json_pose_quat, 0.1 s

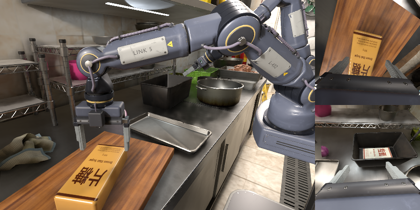R 549 -13 235, 77 0 -64, 7 -99 8, 110. L 467 645 129, -1 0 -100, -82 -57 1, 110. Camera 106 904 406, 55 -76 -35, -81 -59 2
{"right": {"position": [0.549, -0.013, 0.235], "rotation": [0.023, 0.905, 0.050, 0.423], "gripper": 0.110}, "left": {"position": [0.467, 0.645, 0.129], "rotation": [0.002, 0.887, -0.462, -0.007], "gripper": 0.110}}

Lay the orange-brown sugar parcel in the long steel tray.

{"left": {"position": [0.465, 0.670, 0.128], "rotation": [-0.001, 0.859, -0.511, -0.005]}}
